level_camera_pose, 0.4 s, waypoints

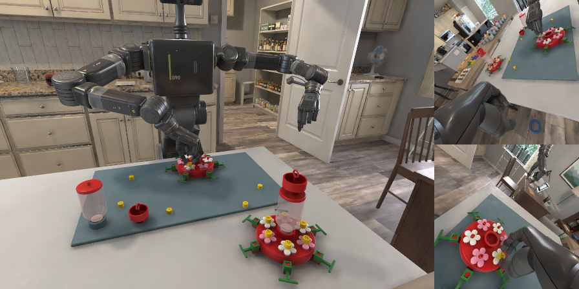R -96 382 747, 1 100 -1, 97 -1 24, 15, tips 15 34 124, 24 63 125, 6 64 125, -10 41 63, -22 39 57. L 350 298 897, -1 100 0, 46 1 89, 16, tips 15 -25 125, 15 -69 125, 6 -43 74, -10 -41 65, -22 -39 60. Base. Camera 462, 1 39 92, 100 -2 0
R476595437501600499597499524015t500500500i500500500m500500500r500500500l500500500 L588574474499600500546501589016t500500500i500500500m500500500r500500500l500500500 B500500500

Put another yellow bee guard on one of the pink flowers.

R474589427501600499599499514026t500493500i500504500m499504500r500500501l500500502 L588574474500600499547501588016t500500499i500499501l501500499 B499499500
